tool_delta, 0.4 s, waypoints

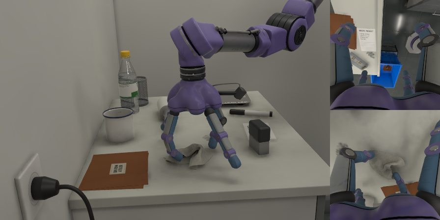R 55 383 831, 1 100 0, -84 1 -54, 85, tips 0 -52 179, 143 0 160, 0 52 179, -144 0 159. L 543 221 404, 0 100 0, -77 0 64, 195, tips 0 110 179, 110 0 179, 0 -110 179, -110 0 179. Camera 408, -2 32 95, 100 6 0

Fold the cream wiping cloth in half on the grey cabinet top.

R500500505499499500501t500500500i503500497m500500500r498500498 L500500500
